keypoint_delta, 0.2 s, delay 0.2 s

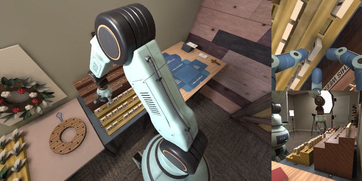R -194 631 386, -1 100 0, -63 -1 78, 33, tips 0 -25 146, 21 13 147, -21 12 147. Base. Camera 790, 0 80 59, 100 0 0

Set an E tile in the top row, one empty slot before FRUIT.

R500509499502500497497500504t500500500i500500500m500500500 B500500500
